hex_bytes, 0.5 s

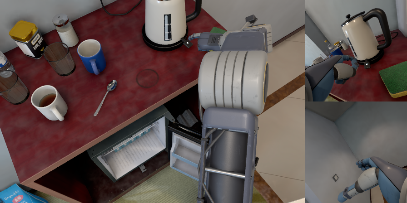R 316 289 302, -29 8 95, 95 -9 30, 81, tips 13 -10 103, 18 89 104, 3 90 105, -11 90 102. L 138 666 578, -6 91 42, 95 17 -25, 0, tips 28 -65 79, 24 -92 102, 4 -33 53, -9 -31 49. Camera 1668, -5 87 48, 100 6 0

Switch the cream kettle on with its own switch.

80080080080080080000080080080080080080080080080080080080070182F62B800800800FFF800800800800800800800800800800800800
